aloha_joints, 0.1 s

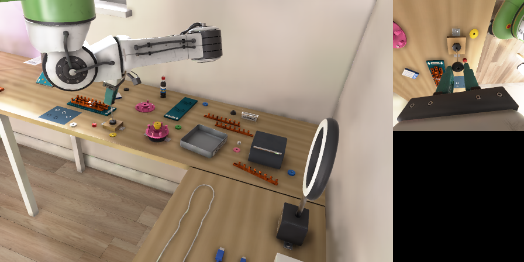R joints 24 92 -108 139 79 -59 -5, 606 267 128, -15 25 -96, -87 -50 0, 27. Torso joints 385. Base. Camera 7 -635 684, 66 51 -55, 64 -76 7
[0.424, 1.614, -1.888, 2.419, 1.386, -1.033, -0.092, 0.28, 0.385, 0.000, 0.000, 0.000]

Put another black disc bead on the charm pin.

[0.421, 1.582, -1.928, 2.407, 1.335, -1.029, -0.089, 0.00, 0.385, 0.000, 0.000, 0.000]
